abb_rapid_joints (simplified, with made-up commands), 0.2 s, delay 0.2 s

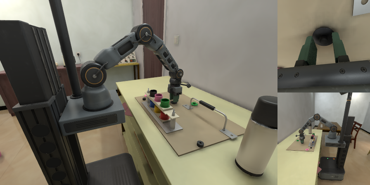R joints -7 51 88 0 41 7, 570 61 797, 0 0 -100, 0 -100 0, 34. Torso joints 486. Base. Camera 90 -632 1181, 28 89 -37, 95 -31 -4
MoveAbsJ [-6.8,51.5,88.0,0.0,40.6,7.0], v10, fine, tool0;
g_MoveTo 33.7;
Set_torso [486.0];
Set_base [0.0,0.0,0.0];

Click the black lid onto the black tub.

MoveAbsJ [-6.9,52.8,87.6,-0.1,39.7,7.1], v30, fine, tool0;
g_MoveTo 8.7;
